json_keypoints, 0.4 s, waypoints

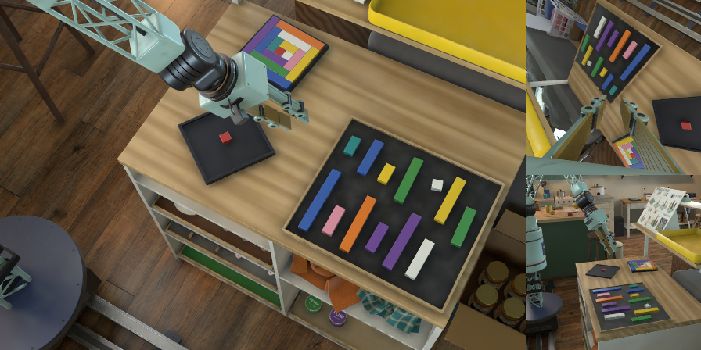R 586 -745 1015, 38 -40 -83, -43 72 -55, 36. Base. Camera -67 -1173 2293, 35 29 -89, 51 -86 -8
{"arm": {"points": [540.2, -696.4, 1115.1, 597.9, -764.8, 1030.5, 574.0, -724.8, 1000.1]}, "base": [0.0, 0.0, 0.000]}

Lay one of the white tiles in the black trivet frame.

{"arm": {"points": [575.8, -775.7, 1075.6, 635.6, -848.0, 995.8, 596.1, -824.6, 964.4]}, "base": [0.0, -0.2, 0.000]}
